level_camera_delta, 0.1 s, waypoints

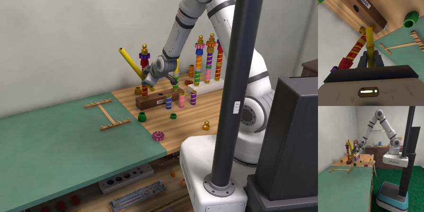R -56 578 1233, -42 64 64, -35 54 -77, 21. Base. Camera 1547, 1 50 86, 100 -1 0

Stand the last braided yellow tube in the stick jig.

R560494533494541523493
